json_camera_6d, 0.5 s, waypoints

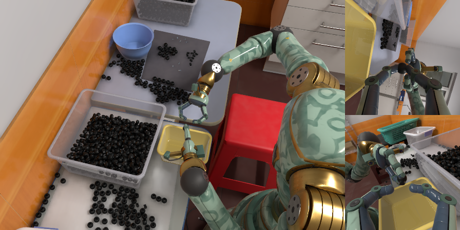R 43 20 915, -42 86 -30, -87 -29 40, 18, tips 0 -16 84, 0 13 85. L 37 39 907, -9 -68 72, -8 -72 -69, 5, tips 0 8 96, 0 -8 96. Camera 1604, 3 -61 -79
{"right": {"position": [0.043, 0.020, 0.915], "rotation": [-0.253, -0.428, -0.868, -0.871, -0.289, 0.397], "gripper": 0.018, "thumb": [0.000, -0.016, 0.084], "index": [0.000, 0.013, 0.085]}, "left": {"position": [0.037, 0.039, 0.907], "rotation": [-0.993, 0.117, -0.009, -0.079, -0.719, -0.690], "gripper": 0.005, "thumb": [0.000, 0.008, 0.096], "index": [0.000, -0.008, 0.096]}}

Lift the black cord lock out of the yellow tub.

{"right": {"position": [0.046, 0.037, 0.936], "rotation": [-0.180, -0.604, -0.776, -0.867, -0.276, 0.416], "gripper": 0.015, "thumb": [0.000, -0.013, 0.085], "index": [0.000, 0.013, 0.085]}, "left": {"position": [0.039, 0.054, 0.924], "rotation": [-0.981, 0.181, 0.070, -0.170, -0.631, -0.757], "gripper": 0.000, "thumb": [0.000, 0.000, 0.092], "index": [0.000, 0.005, 0.091]}}
